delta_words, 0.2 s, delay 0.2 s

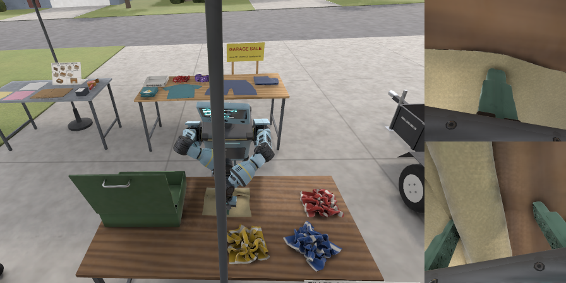R 47 1248 1265, 0 100 0, 3 0 100, 90. L 36 1252 1072, 0 100 -1, -99 1 15, 0. Base. Camera 1265, -3 56 83, 100 5 0

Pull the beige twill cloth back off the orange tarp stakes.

R right 0 tipaway 0 close 1 L down 3 near 12 tipaway 0 open 1 B500500500
